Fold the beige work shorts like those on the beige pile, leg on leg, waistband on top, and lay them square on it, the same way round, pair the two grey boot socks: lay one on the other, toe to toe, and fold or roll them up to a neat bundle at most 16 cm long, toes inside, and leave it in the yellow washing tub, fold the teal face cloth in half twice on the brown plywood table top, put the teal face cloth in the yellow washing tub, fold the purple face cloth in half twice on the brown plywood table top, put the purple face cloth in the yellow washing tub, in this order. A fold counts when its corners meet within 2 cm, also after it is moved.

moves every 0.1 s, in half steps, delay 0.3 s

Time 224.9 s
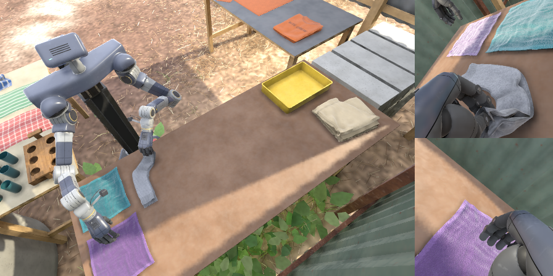C557 R368753297504600503558500418055t515512625i521582626m504582626r487582622l473584609e296736361 L389764402497599488515512598000t516450620i526442625m504440625r487446622l472445610e420757495

L499486466500484500500
L498490468501484498500
L498492468501484498500e505478458
L498492468500484500500
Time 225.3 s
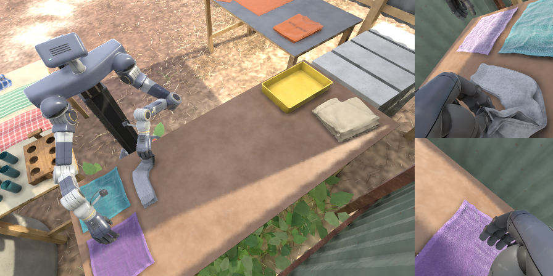C557 R368753297504600503558500418055t515512625i521582626m504582626r487582622l473584609e296736361 L388761395498599488505512599000t516450620i526442625m504440625r487446621l472445610e421754488

L499494466500484500500
L497496465500484500500
L496500467500484500500
L496500469500484500500
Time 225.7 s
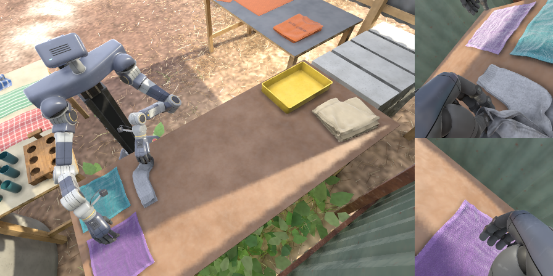C557 R368753296504600503558500418055t515512625i521582626m504582626r487582622l473584609e296736361 L388760387500599489493511599000t516450620i526442625m504440625r487446621l472445610e422750479

L496502469500484500500
L496504467501482498500
L496506467503482499500t505475485
L495508466500484500500
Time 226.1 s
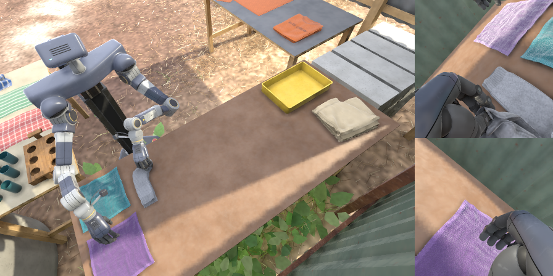C557 R368753296504600503558500418055t515512625i521582626m504582626r487582622l473584609e296736361 L387760379501600490479510597000t516450620i526442625m504440625r487446621l472445610e419747469

L496510469500484500500
L496510469500484500500
L496510467500484500500
L498512468500486500500
